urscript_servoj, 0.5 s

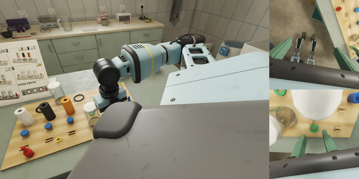R joints 85 87 -68 134 84 -86 80, 331 -380 70, -1 0 -100, -55 -83 1, 42. L joints 126 3 -67 84 -80 114 -94, 431 -34 318, 0 0 -100, 0 -100 0, 110. Torso joints 432. Base. Head -70 40. Camera 130 -80 502, 26 -72 -64, -94 -34 0
servoj([1.4801, 1.5170, -1.1893, 2.3363, 1.4699, -1.5077, 1.4034]) # right
rq_move(159) # right
servoj([2.1932, 0.0500, -1.1715, 1.4659, -1.3921, 1.9932, -1.6459]) # left
rq_move(0) # left
set_torso([0.432])
set_base([0.000, 0.000, 0.0000])
set_head([-1.2213, 0.6954])

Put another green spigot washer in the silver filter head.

servoj([1.3940, 1.4967, -1.2457, 2.3213, 1.3533, -1.4175, 1.4220]) # right
set_head([-1.2201, 0.6956])
